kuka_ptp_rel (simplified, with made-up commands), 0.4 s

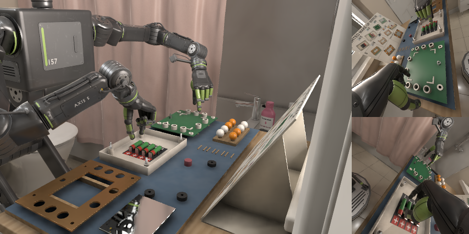R joints 50 26 -55 109 73 -79 -22, 389 2 67, 0 -1 -100, 1 100 -1, 16, tips 14 25 124, 15 69 126, 7 44 75, -10 40 66, -21 39 60. L joints 55 83 -65 106 105 -51 -39, 422 351 71, 0 1 -100, -62 79 0, 47, tips 15 -4 124, 15 -90 126, 6 -43 74, -10 -40 66, -21 -39 59. Torso joints 361. Base. Camera 894 -661 423, -46 82 -34, 87 50 3

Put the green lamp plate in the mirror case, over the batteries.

R: PTP_REL {A1 1.54, A2 -0.32, A3 0.71, A4 0.61, A5 1.09, A6 -1.42, A7 1.34}
R: GRIP(30.7)
R: SET_thumb({thumb_x -0.1, thumb_y -9.7, thumb_z 1.0})
R: SET_index({index_x 0.2, index_y 10.6, index_z 0.0})
L: GRIP(31.6)
L: SET_thumb({thumb_x 0.0, thumb_y -10.9, thumb_z 0.0})
L: SET_index({index_x 0.0, index_y 10.1, index_z 0.0})
